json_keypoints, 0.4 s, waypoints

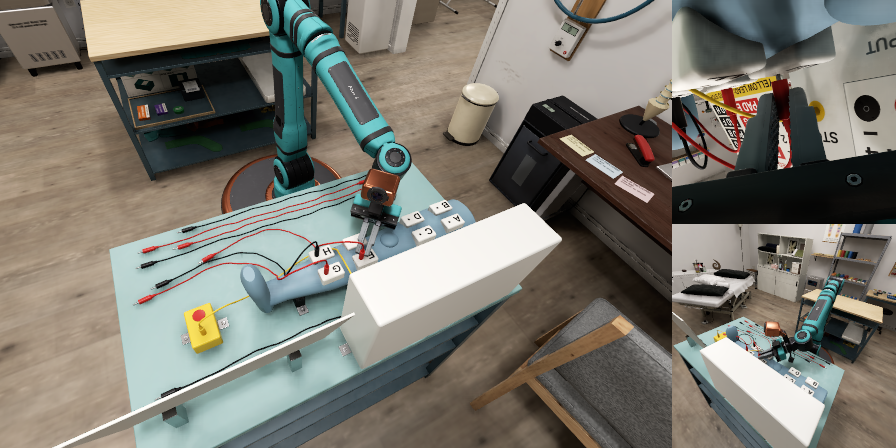R 651 -275 977, 41 -81 -42, 89 45 0, 10. Base. Camera 900 -668 1651, -40 47 -79, 69 72 7
{"arm": {"points": [601.4, -177.9, 1027.4, 637.3, -282.0, 977.4, 664.1, -268.3, 977.3]}, "base": [0.0, 0.0, 0.000]}

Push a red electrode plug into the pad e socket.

{"arm": {"points": [602.4, -178.4, 1015.7, 642.4, -279.7, 964.5, 660.3, -270.6, 964.3]}, "base": [0.0, 0.1, 0.000]}
